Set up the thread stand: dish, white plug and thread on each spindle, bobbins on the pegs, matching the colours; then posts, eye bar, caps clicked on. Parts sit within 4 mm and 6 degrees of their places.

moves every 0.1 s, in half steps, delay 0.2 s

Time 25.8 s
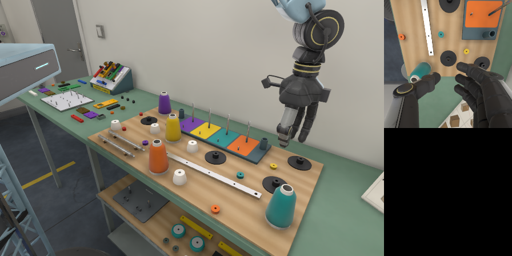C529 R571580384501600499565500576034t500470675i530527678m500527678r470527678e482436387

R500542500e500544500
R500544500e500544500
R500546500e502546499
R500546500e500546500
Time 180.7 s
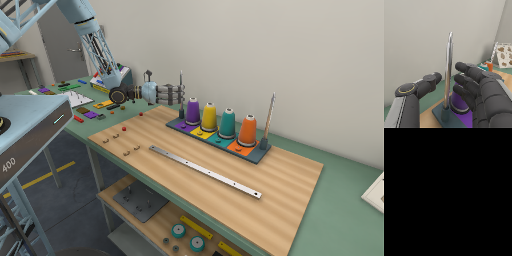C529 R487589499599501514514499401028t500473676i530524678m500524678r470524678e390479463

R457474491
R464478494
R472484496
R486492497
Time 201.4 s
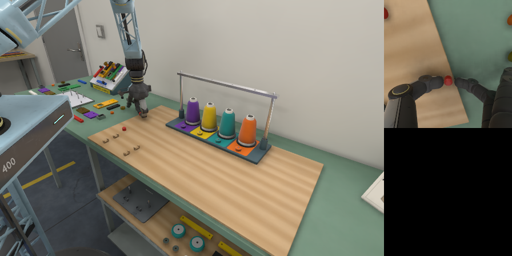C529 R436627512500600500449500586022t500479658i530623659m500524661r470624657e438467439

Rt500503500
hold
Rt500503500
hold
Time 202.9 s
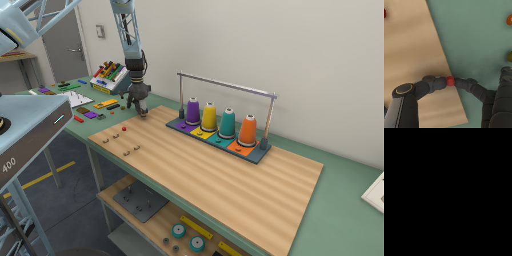C529 R435627512500600500449500586013t500486656i530618663m500522660r470618662e438467439

Ri500495503m500481490r500492505
Rr500492505
R501486497
R499462498t500509496i500502499m500482491r500494503
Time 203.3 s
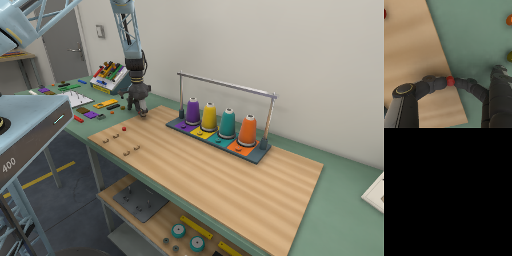C529 R435627512500600500449499586012t500486656i530607671m500521659r470609669e438467439

R500430500
R502406499r500496502
R508394498498504501500r500495502
R516394495498510501500
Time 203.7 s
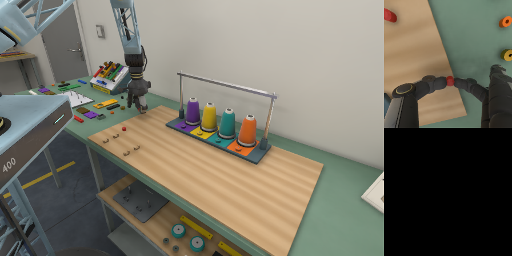C529 R436620512500600501449499586012t500486656i530605672m500521659r470601674e438462436

R525396494500516500500
R534400491500522500500r500497501
R546404488501530502500
R561412484501538502500
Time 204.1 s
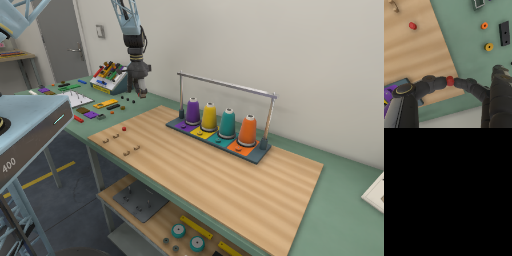C529 R438598511500600501454499589012t500486656i530607671m500521659r470596676e435450425

R571422482501544502500
R579430479503550501500
R587440477503556501500
R591450477504560502500
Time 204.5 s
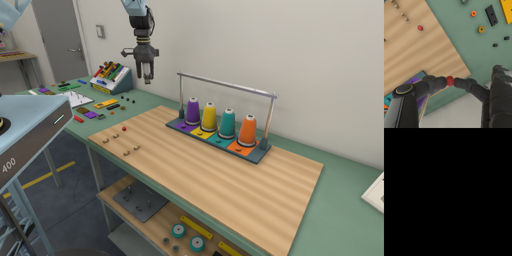C529 R450580508500600502479498598012t500486656i530608671m500521659r470594676e434441415

R594456477503560501500
R596460476504560500500
R591460477503558498500
R586466475503556498500
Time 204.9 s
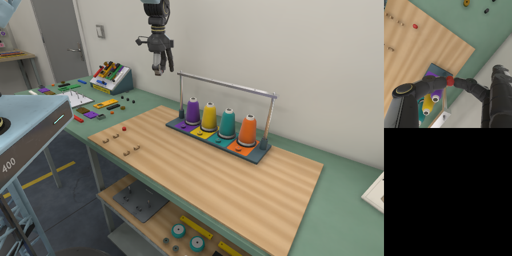C529 R468569503500600505520495598012t500486656i530608671m500521659r470594676e434437408

R569478483503546498500
R546494488502530499500
R526500493501516497500
hold
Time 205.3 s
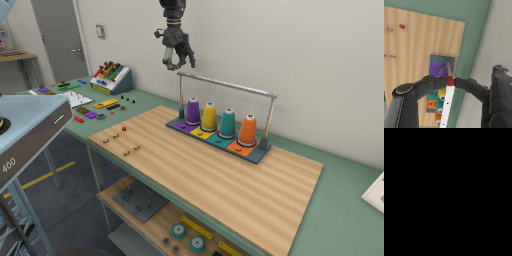C529 R486562498503600507556493583012t500486656i530608671m500521659r470594676e435436405

hold
hold
hold
R501512502497500502500
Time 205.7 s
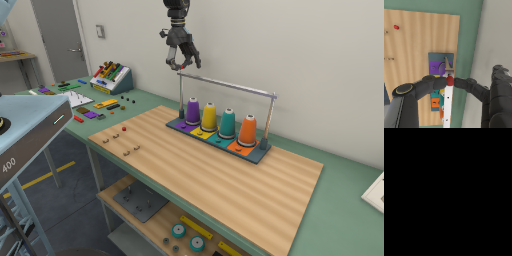C529 R489562498505600507562492578012t500486656i530608671m500521659r470594676e435436406

R499522503496500505500
R501526502496498505500
R500518500
R499512498500500500500
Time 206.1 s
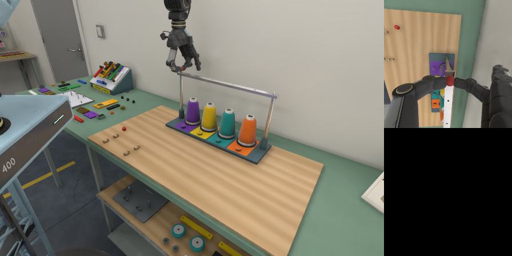C529 R489565498503600505562495578012t500486656i530608671m500521659r470594676e436438407

R500510500
R500510500
hold
hold
R500502500
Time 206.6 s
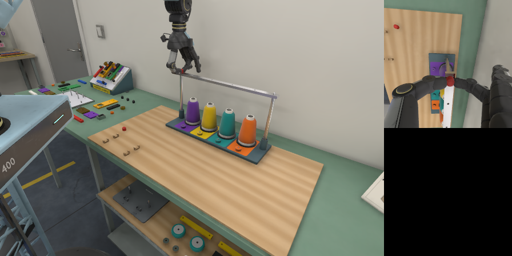C529 R489566498503600505561495579012t500486656i530608671m500521659r470594676e438439408

R500496500t500506497m500486494
R500494500t500502499m500495498
Rt500500499m500499500
Rt500500499m500500499
Rt500500499m500500499
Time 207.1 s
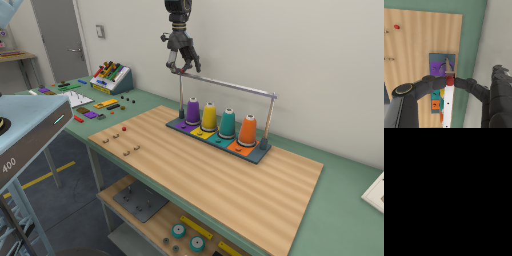C529 R489566498502600504561495579013t500485657i530608671m500521660r470594676e437439408

Rt500499499m500500499
Rt500497499m500502499
Rt500496500m500503499
Rt500496500m500503499
Rt500494501i500507495m500502500r500513494
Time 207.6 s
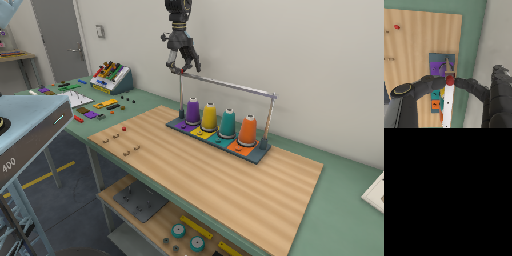C529 R489566498502600505561495579017t500483656i530608671m500523659r470594676e437439408

Rt500494501m500500501r500517491
Rt500495501i500513490m500499501r500517490
Ri500510492m500498501r500516489
Rt500498501i500509493r500514490
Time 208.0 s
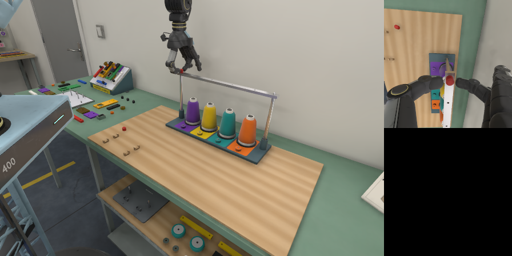C529 R489566498502600505561495579025t500478657i530611668m500526659r470605671e437439408

Ri500506495r500510492
R499496498t500498501
R492480495500496500500
R480466491500490500500t500499500
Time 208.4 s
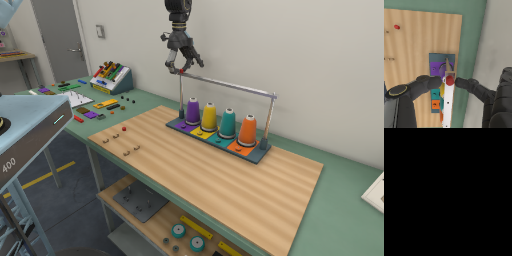C529 R489566498502600505561495579027t500475658i530622659m500524660r470622659e437439408

R452480480500480500500r500501499
R427510470498470501500
R415540465497464499500
R416556467497462499500
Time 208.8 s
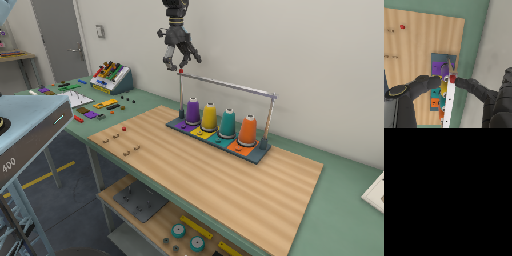C529 R485561496502600505556495583028t500474658i530624657m500524660r470624657e434435405

R418566466498464501500
R422570468498466501500
R423570467498466501500
R422570468498466501500
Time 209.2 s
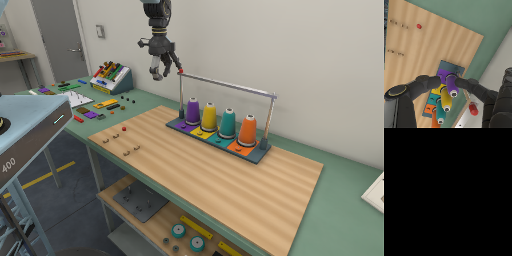C529 R467572490501600504532496595028t500474658i530624657m500524660r470625657e431432402

R422570468497466499500
R422572468497466499500
R422572468498466501500
R423574467498466501500
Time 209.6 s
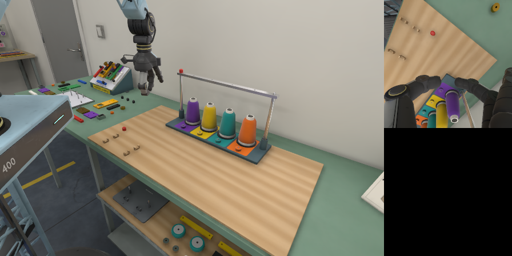C529 R451587483501600503508497600028t500473658i530624657m500524660r470625657e430433405

R426574468498468501500
R427576472499470498500
R435578474499472498500
R446576477500476500500
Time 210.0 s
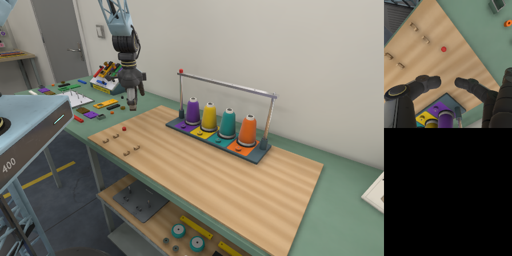C529 R435602477500600501484499599028t500473658i530624657m500524660r470625657e429437412

R466564483500484500500
R483548492500492500500
R493524497
R499508498
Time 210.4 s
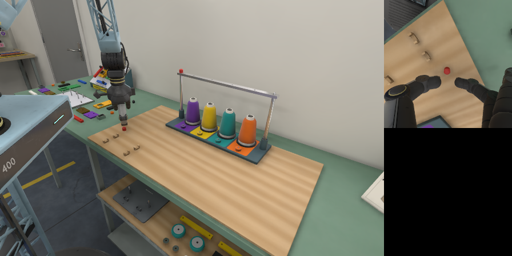C529 R424617472501600501467499595028t500473658i530624657m500524660r470625657e426443423

hold
hold
R501514502498500501500
R503528501
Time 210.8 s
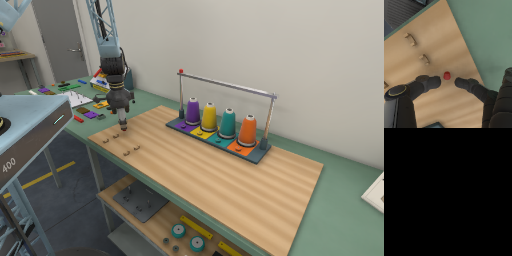C529 R424621472501600501466499594028t500473658i530624657m500524660r470625657e425445426

R503534501
R500526500
R499514498
hold
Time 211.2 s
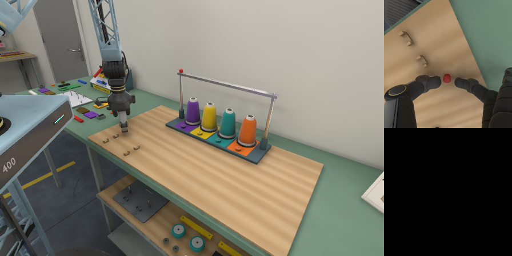C529 R424625472500600500466500594028t500473658i530624657m500524660r470625657e427449429

hold
Rt500502500m500499500
Rt500505500m500495500
hold
R500500500t500504500m500495500
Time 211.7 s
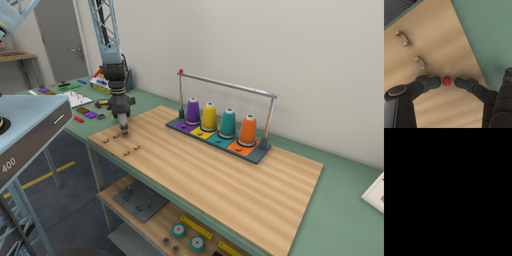C529 R424627472500600500466500594027t500474658i530624657m500524660r470625657e426450431

Rt500503500m500495500
Rt500503500m500495500
Rt500503500m500495500
Rt500501499m500497498r500499501
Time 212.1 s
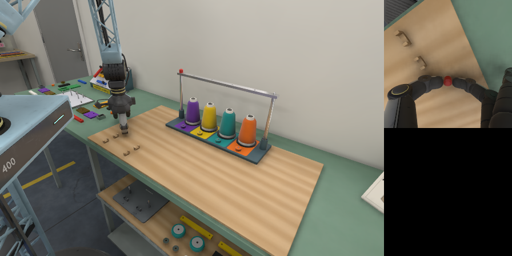C529 R424627472500600500466500594017t500478658i530624657m500518660r470625657e426450431

Rt500505496i500497503m500490494r500494505
Rt500509494i500493506m500484490r500493506
Rt500510494i500492506m500484490r500492506
Rt500511495i500492506m500483491r500492506
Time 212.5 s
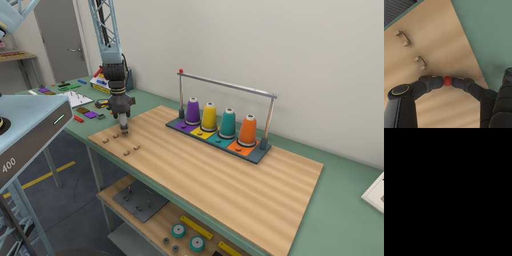C529 R424627472500600500466500594014t500479657i530624658m500516659r470623658e426450431

Ri500492506r500492506
Rt500510496i500492505r500492505
Ri500492505r500492505
R501496497i500492505r500492505
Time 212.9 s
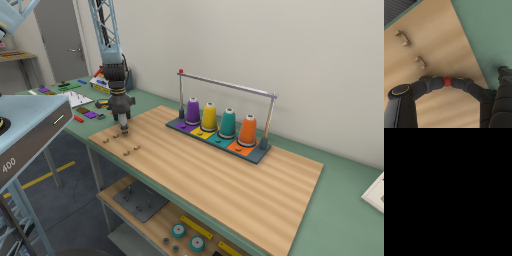C529 R424627472500600500466500594012t500481656i530614666m500515659r470615665e426450431

R501472497i500492505r500492505
R501442497i500492505r500492505
R500412500i500494503r500492505
R500396500r500492505
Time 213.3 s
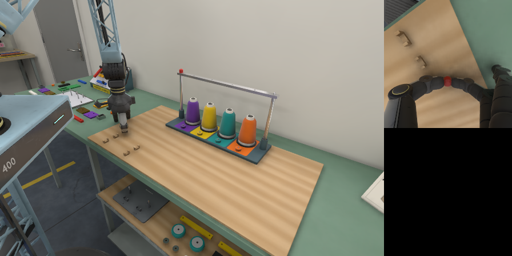C529 R424625472500600500466500594012t500481657i530604672m500515659r470610668e426448429

R502388499r500491504
R506388499i500498501r500493503
R516390495498504501500
R528392492498506501500
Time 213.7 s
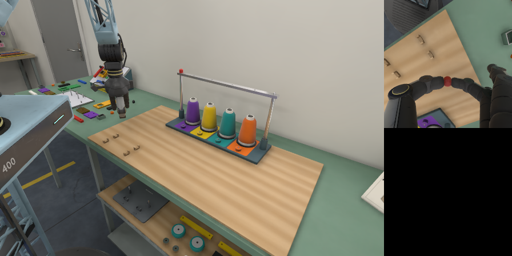C529 R424605472501600501466500594012t500481657i530598675m500515659r470599674e425436413

R545400489498508501500
R562408486498512501500
R578424482499516503500
R590438478501518502500
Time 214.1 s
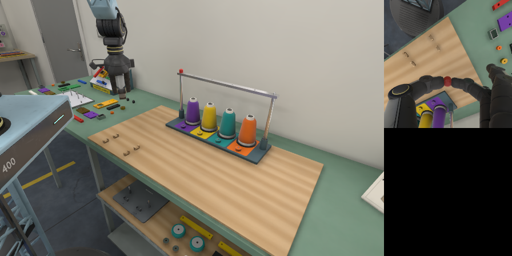C529 R429583471501600500470500595012t500481657i530596676m500515659r470596675e421425396

R599454474500518500500
R604466474500520500500
R608476473500520500500
R610482472500520500500
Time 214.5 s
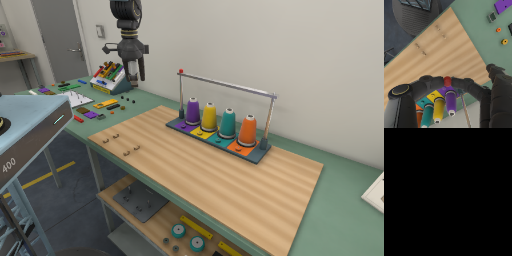C529 R447570466500600501481499598012t500481657i530596676m500515659r470596675e421421385

R607484472500520500500
R608482473499522498500
R608482473501522497500
R608482473502520499500
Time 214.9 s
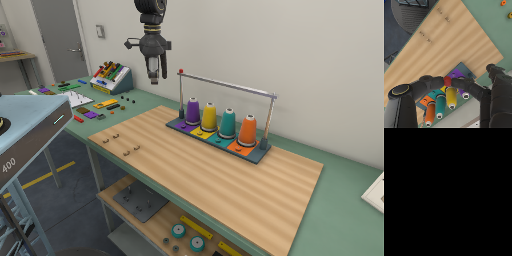C529 R469565460499600501495499600012t500481657i530596676m500515659r470596675e427423381

R607484472502520499500
R609484471500520500500
R607484472499520498500
R608482473501520497500
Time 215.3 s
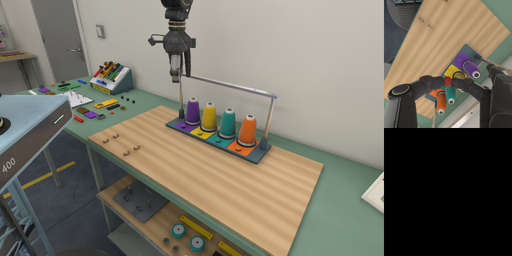C529 R491561455500600502511498599012t500481657i530596676m500515659r470596675e434425379

R607482472502520499500
R607482472502522499500
R607484472502522499500
R606482474501520497500
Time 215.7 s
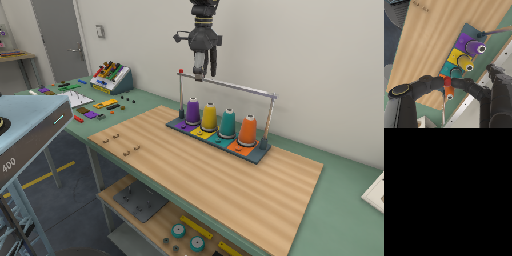C529 R513558449500600502525498597012t500481657i530596676m500515659r470596675e442430377

R607482472499520498500
R607484472499520498500
R608486473502520499500
R608488473502520499500
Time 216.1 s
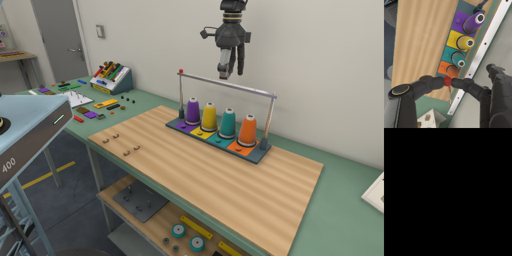C529 R535554443501600502539498592012t500481657i530596676m500515659r470596675e452436377

R609494471501522497500
R605504473501520497500
R596524476501518497500
R582542480501516497500
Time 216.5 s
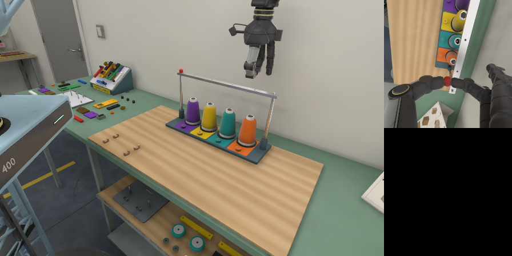C529 R558552437501600503553497585012t500481657i530596676m500515659r470596675e464446378

R551550487
R520542495501504497500
R502524499
hold
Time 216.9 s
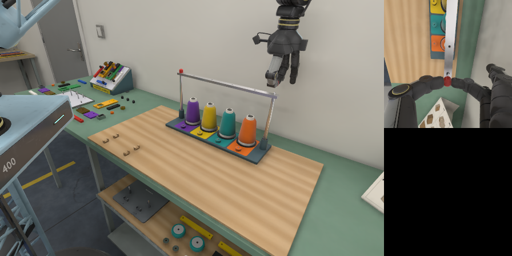C529 R574559433501600503561497579012t500481657i530596676m500515659r470596675e474458379

R500502500500500500500
hold
hold
R497508502
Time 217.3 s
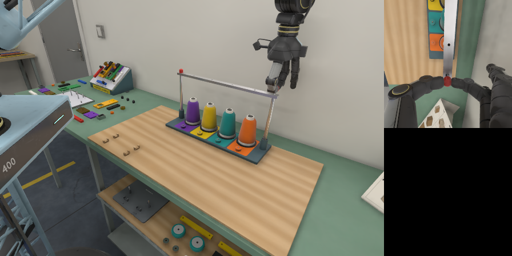C529 R575562432502600503562496578012t500481657i530596676m500515659r470596675e475459379

R495518503
R497522502
R498518501
R500512500
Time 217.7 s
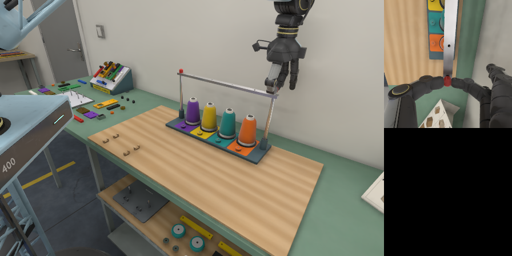C529 R574564433502600503562496578012t500481657i530596676m500515659r470596675e475459380

R500510500
hold
hold
hold
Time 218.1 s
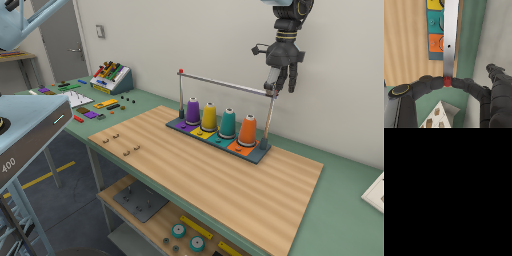C529 R574566433502600503562496578012t500481656i530596676m500516659r470596675e476460380

R500502500
R500498500t500507497i500499500m500486493r500499501
Rt500502499m500495498r500499500
R498498501t500500499i500501500m500499500r500500499
Rt500500499i500501500m500501500r500501500
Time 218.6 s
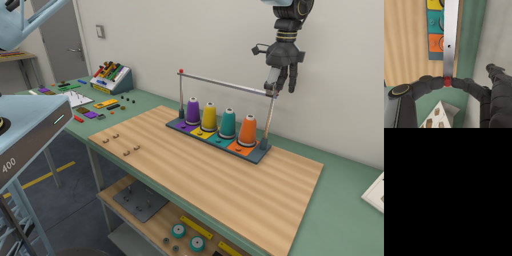C529 R574566433502600503562496578012t500480656i530595676m500516659r470595676e476460380

Rt500500499r500501500
R499500498498500501500t500499499m500500499
Rt500497500m500502500
Rt500494501i500509495m500506500r500509495
R500498500t500494501i500516491m500507500r500517491
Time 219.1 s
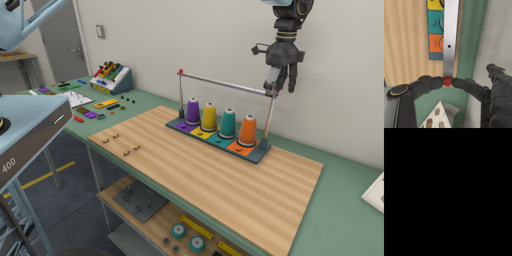C529 R574566433502600502562497578016t500478656i530596676m500518659r470596676e476460380

Rt500497501i500520487m500505500r500517490
Ri500515490m500502501r500515490
Rt500500501i500512490r500513490
Ri500508493r500510492
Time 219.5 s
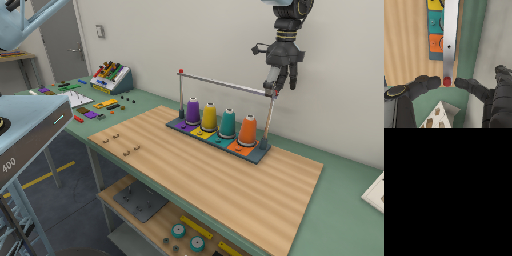C529 R574566433502600502562497578028t500473657i530614666m500524659r470612667e476460380

Ri500504496
Ri500503497
hold
Ri500503497r500501499
R500496500t500498500i500506494m500502500
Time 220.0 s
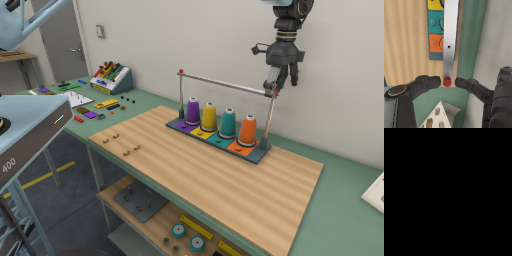C529 R574566433502600502562497579028t500473658i530618663m500524660r470624658e476460380

R500474500t500495500i500507494m500505500
R496450498t500499500m500502500
R480428491t500496500i500504497m500503500
R459422483t500494500i500503497m500506500
R438432475t500491503m500509503
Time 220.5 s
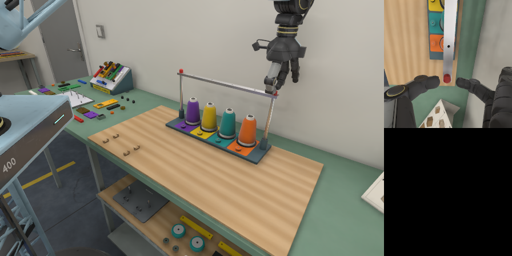C529 R574561433502600502562497579034t500471658i530622660m500528660r470624657e474458380

R422448468t500489509m500511508
R418464466t500488513m500510512
R422468468t500491513m500508512
R439476474m500505508
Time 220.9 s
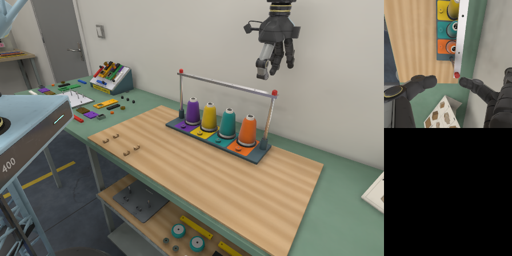C529 R562548428502600502562497579051t500463661i530624657m500536664r470624657e463444375

R459484483
R480494491t500500501
R493498497
R499500498
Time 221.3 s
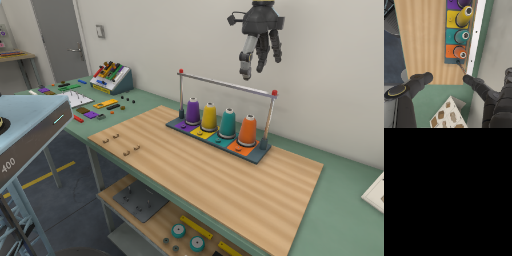C529 R549542423503600502562497579070t500453674i530625657m500546676r470624657e452434370

Rt500500499
hold
Rt500499500
hold
